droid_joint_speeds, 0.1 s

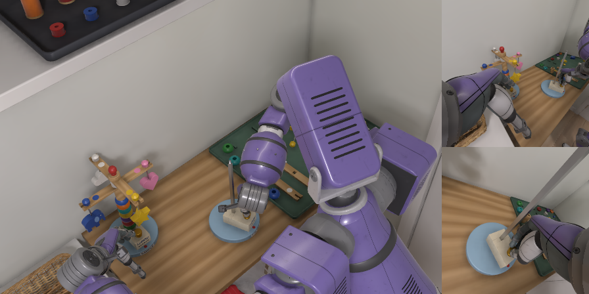R joints 118 13 -113 123 69 -104 159, 377 -41 79, 0 0 -100, 68 -73 0, 5, tips 14 39 122, 23 56 124, 5 61 125, -10 43 56. L joints 103 86 -68 98 127 -73 -9, 423 323 267, -25 -43 -87, -87 50 0, 96, tips 15 12 123, 21 -106 124, 4 -106 125, -13 -107 122. Torso joints 458. Base. Camera -219 680 1344, 47 -50 -72, -77 -63 -6

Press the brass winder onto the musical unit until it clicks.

[0.00, 0.00, 0.00, 0.00, 0.00, 0.00, 0.00, 0.92, -0.016, -0.150, 0.050, 0.014, 0.086, 0.024, 0.004, 0.080, 0.030, 0.000, -0.005, 0.023, 0.00, 0.00, 0.00, 0.00, 0.00, 0.00, 0.00, 0.00, 0.000, 0.000, 0.000, 0.000, 0.000, 0.000, 0.000, 0.000, 0.000, 0.000, 0.000, 0.000, 0.000, 0.000, 0.000, 0.00]
